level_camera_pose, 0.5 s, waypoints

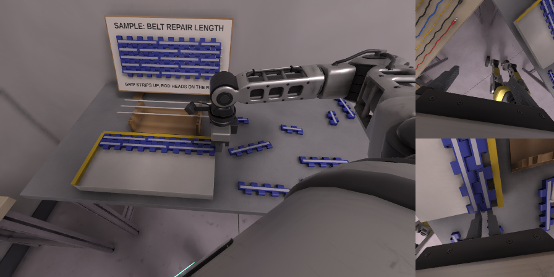R 35 433 322, 0 100 0, 7 0 100, 14. L -376 112 -38, 0 100 0, 85 0 53, 110. Base. Head -32 51. Camera 483, 0 78 63, 100 0 0
R509608330500600500507500600014 L406528240500600500585500553110 B500500500 E500500

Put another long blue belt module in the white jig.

R516607330500600500530500595017 E501500
